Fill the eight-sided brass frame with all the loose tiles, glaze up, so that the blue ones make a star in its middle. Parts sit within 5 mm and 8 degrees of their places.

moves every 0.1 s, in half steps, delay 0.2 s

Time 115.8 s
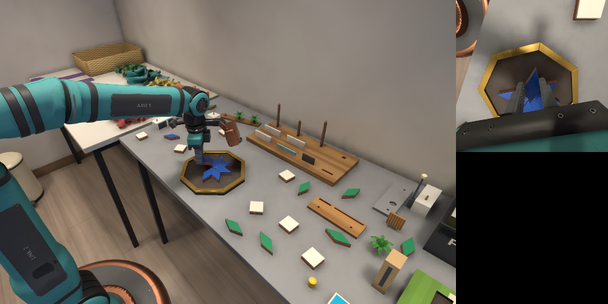C536 R469648439500600500506500600028

hold
R500510498
R500522498
R502528498
R504522498
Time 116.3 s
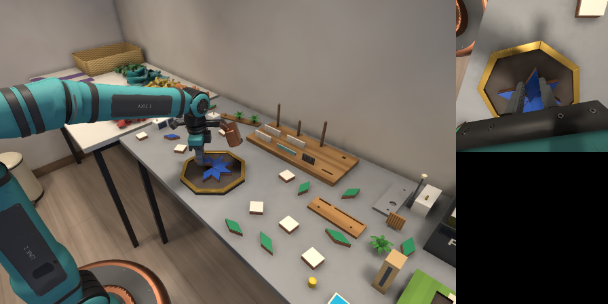C536 R470649438500600500506500600028

R504512498
hold
hold
hold
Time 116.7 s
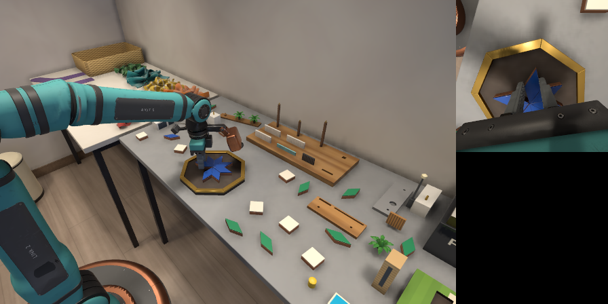C536 R470654438500600500506500600028

R498496498500500500510
R500498498500500500508
hold
R500498498
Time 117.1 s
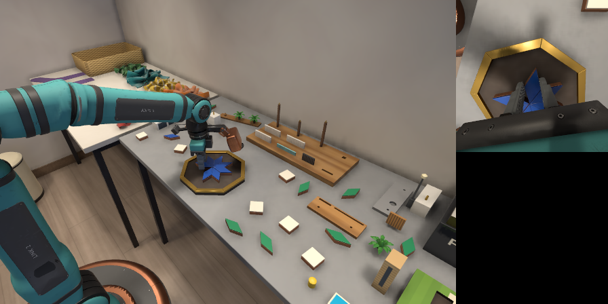C536 R470654438500600500506500600038

R498496498
R498484498
R496474500500500500503
R489472513500498500500
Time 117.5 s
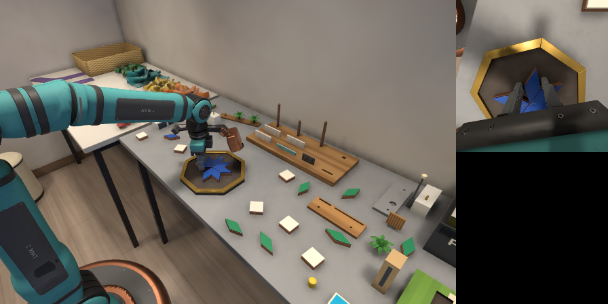C536 R470654438500600500506500600036

R478476529500494500500
R459488557500490500500
R442494579500488500500
R431500596502486500500
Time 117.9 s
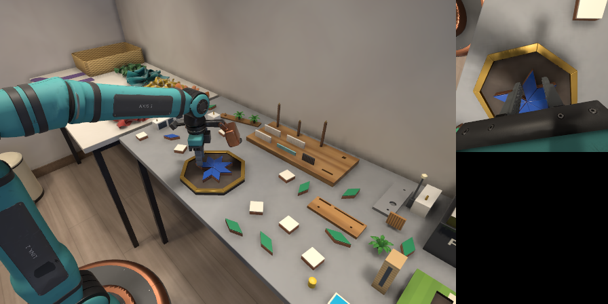C536 R468650441500600499504501600039

R427500601502484500500
R425502602502484500500
R425500602500484502500
R426500602500484502500
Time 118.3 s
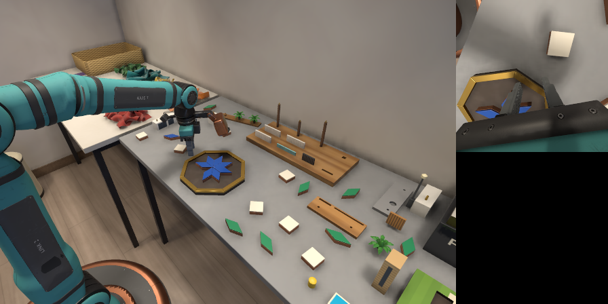C536 R457650457500600500495500600039

R428500601502484502500
R427502601502484500500
R427502599502484500500
R431504595502484500500
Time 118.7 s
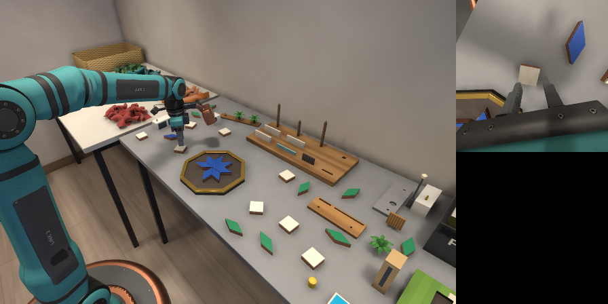C536 R445650475500600499486501599039

R438506585502484500500
R455514562502488502500
R471516538502490502500
R485514517
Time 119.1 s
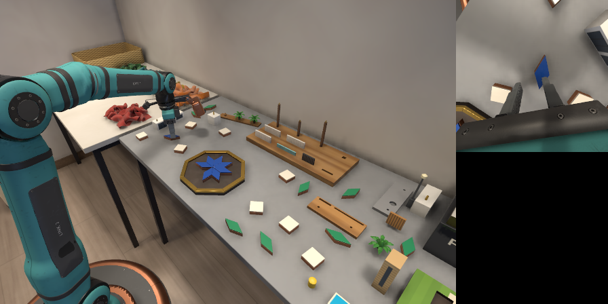C536 R433651491501600500476500597039

hold
hold
hold
R501506498
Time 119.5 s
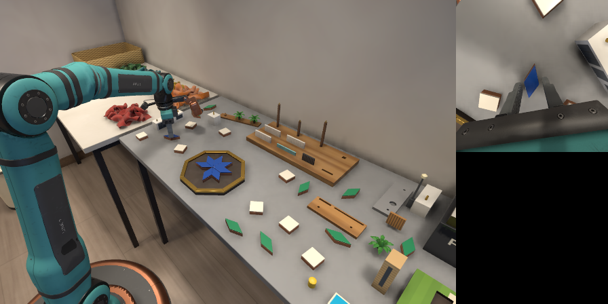C536 R430654495500600500473500596039

R501512496
R501514496
hold
hold
hold
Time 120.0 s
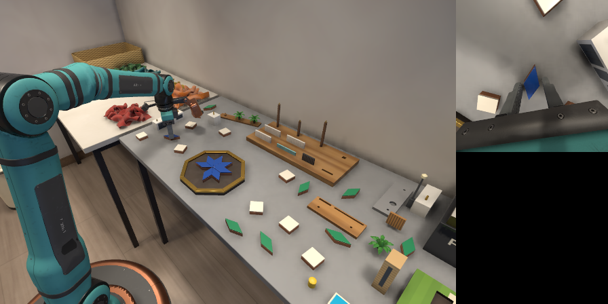C536 R431656495499600500473500596039

R498498499501498498486
hold
hold
R499498498500500500500
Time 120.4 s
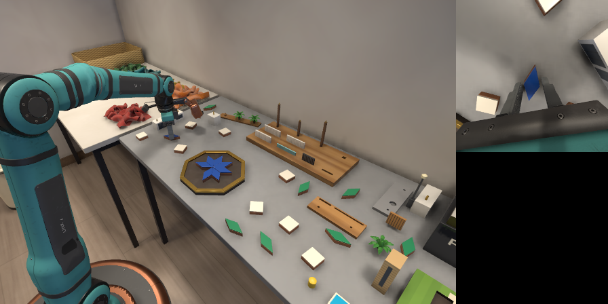C536 R431656495500600500473500596028

R502488494
R506474487500496500496
R517456468500492500500
R534448441500486500500
R549452415500484500500
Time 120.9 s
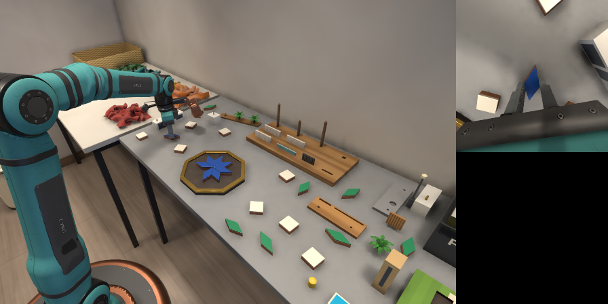C536 R431655494500600500472500596028

R558464401500482500500
R561476394500482500500
R563484393498480499500
R563490392499480497500
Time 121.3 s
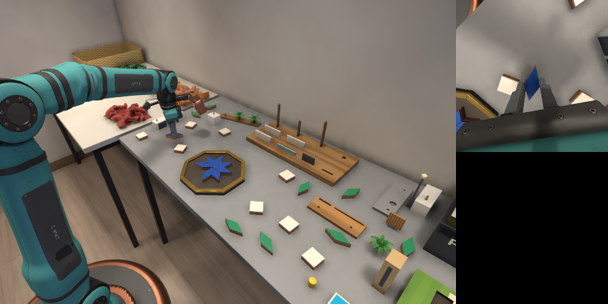C536 R438647482500600500464500593028

R564492393499480497500
R564494393501482498500
R564496393500482500500
R563498393500482500500
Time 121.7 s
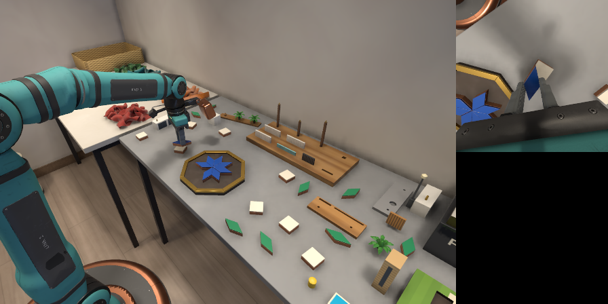C536 R449646464500600500453500588028

R562498393498482499500
R560498396498482499500
R556500403498482499500
R547504421498482499500
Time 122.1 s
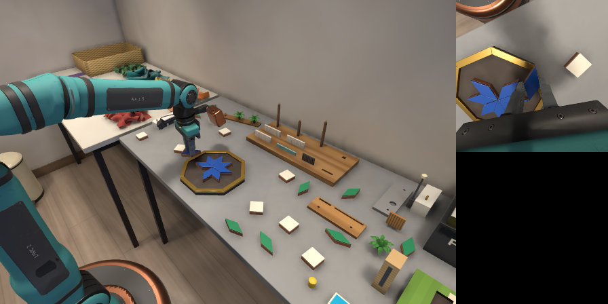C536 R460646446499600500443499582028

R533512444498486499500
R518512468498490499500
R507508485
hold
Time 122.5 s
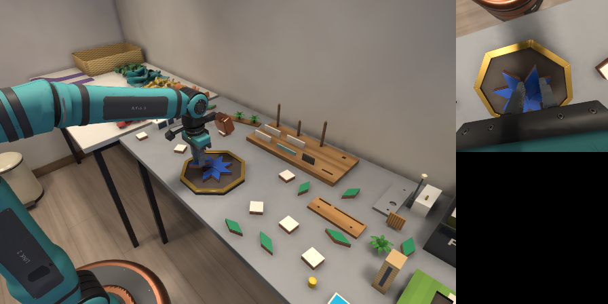C536 R469647432500600500435500576028

hold
hold
R499506499
R499514499
R503518500
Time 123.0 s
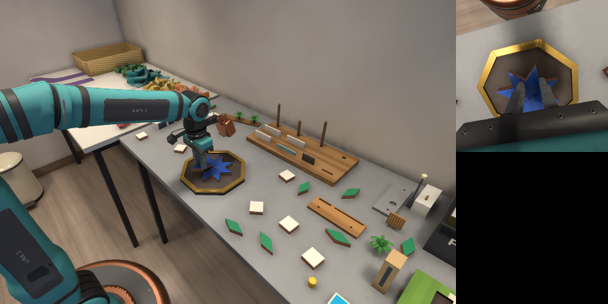C536 R470648430500600499434500575028

R509514502
R507510501
R503508500
R500506497
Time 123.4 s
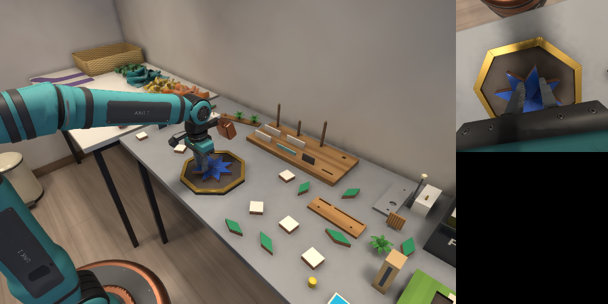C536 R471651431500600499434500575028

R499502499501500499500
hold
hold
hold
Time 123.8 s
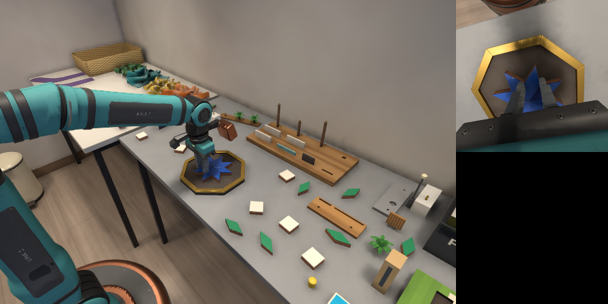C536 R471652431500600500434500575028

R500498497500500500510
R500498497500500500508
hold
hold
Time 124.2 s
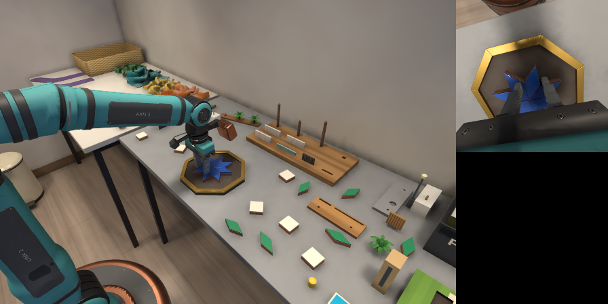C536 R471652431500600500434500575038

R497496500500500500515
R488486508
R474476520
R449474543
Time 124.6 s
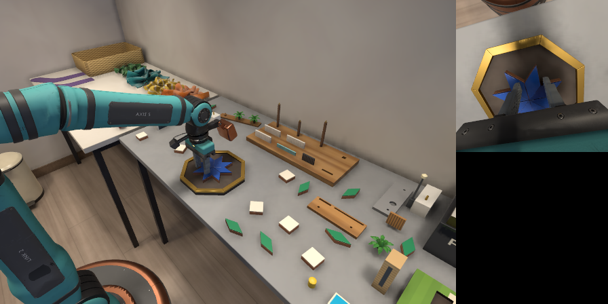C536 R471652431500600500434500575051

R427480564
R410492578502502501500
R405498584
R405500584
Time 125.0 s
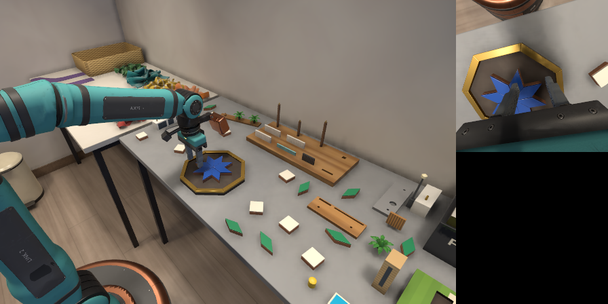C536 R462649439500600499434501575051

R404500583
R404500583
R404502583
R405502585
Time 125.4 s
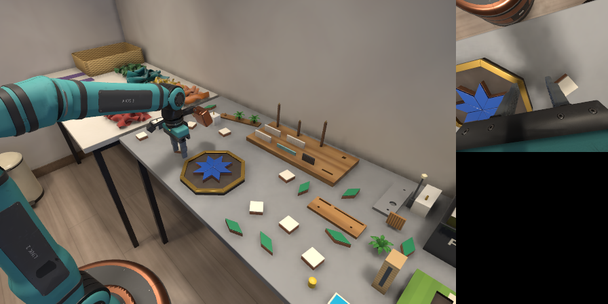C536 R446649453500600500434500575051

R404502583
R402502585502502501500
R404502583
R404502584
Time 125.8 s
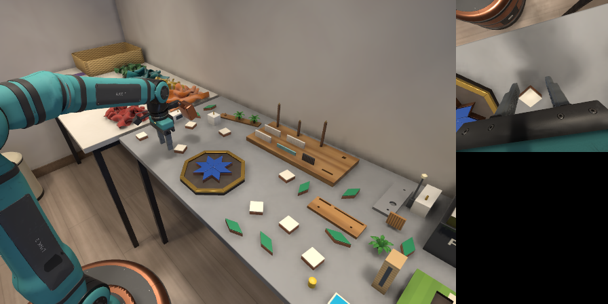C536 R430649468500600500434500575051

R404500584
R404502584
R404502584500502500500
R410506578
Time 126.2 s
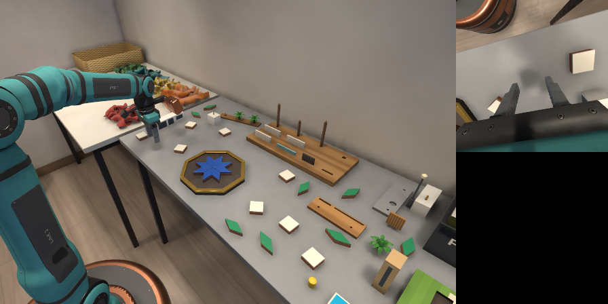C536 R414650483500600500435500576051

R420508569
R442512550
R463516532
R481512513
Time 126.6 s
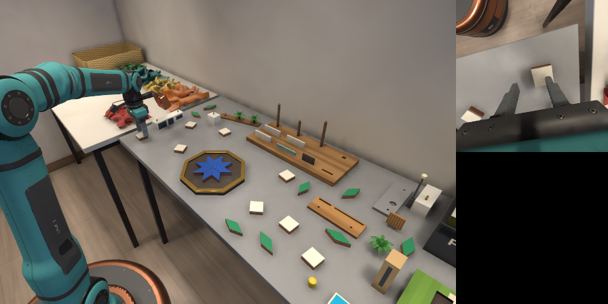C536 R399652496501600499435501576051

R492506504
hold
hold
R501504498
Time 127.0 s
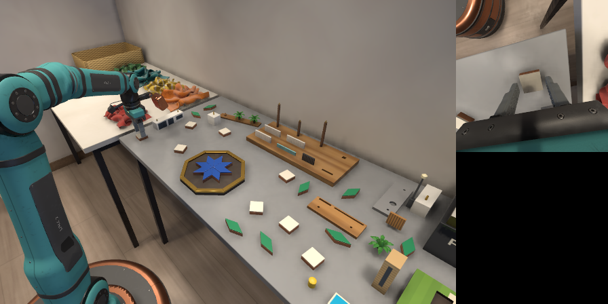C536 R395654499500600500435501576051

R501512498
R503512497
R500508497
hold
hold
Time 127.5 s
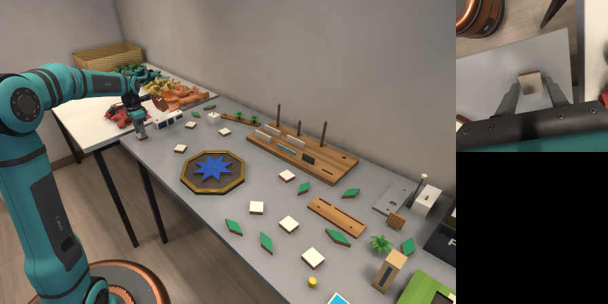C536 R396656499500600500435500576051

hold
R500498497500500500486
hold
hold
hold
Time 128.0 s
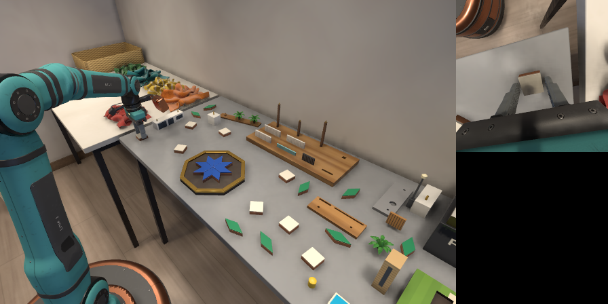C536 R396656499500600500435500576040

R502488494502500501496
R509470489
R526454472
R551448449500500500500
R575454427
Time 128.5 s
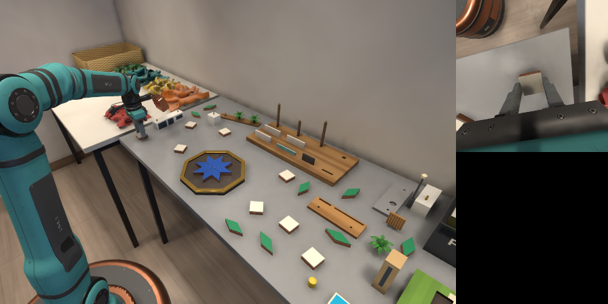C536 R397654498500600500435500576040

R586464413
R592476410
R593484408
R594490407498498499500
